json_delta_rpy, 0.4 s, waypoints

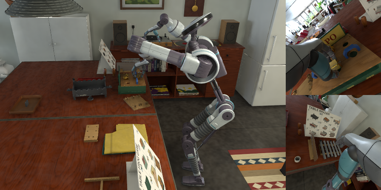R 528 -598 411, 0 1 -100, 91 -40 0, 119, tips 22 -30 142, 30 146 143, 6 147 144. L 594 -198 186, 11 8 -99, -97 -22 -13, 36, tips 21 -29 153, 34 -86 154, 9 -86 155. Base. Camera 221 1829 1069, 14 -87 -47, -99 -17 1

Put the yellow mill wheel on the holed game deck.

{"right": {"thumb": {"thumb_x": 0.0, "thumb_y": 0.1, "thumb_z": 0.0}, "index": {"index_x": 0.0, "index_y": 0.3, "index_z": -0.4}, "middle": {"middle_x": 0.0, "middle_y": 0.6, "middle_z": 0.0}}, "left": {"position": {"x": 0.0, "y": -0.1, "z": 4.4}, "rotation": {"roll": -0.1, "pitch": 0.3, "yaw": 0.1}, "thumb": {"thumb_x": 0.2, "thumb_y": -0.1, "thumb_z": 0.0}, "index": {"index_x": 0.0, "index_y": -0.1, "index_z": 0.0}, "middle": {"middle_x": -0.1, "middle_y": 0.7, "middle_z": 0.0}}, "base": {"forward": -0.1, "left": 0.1, "turn_left": 0.0}}
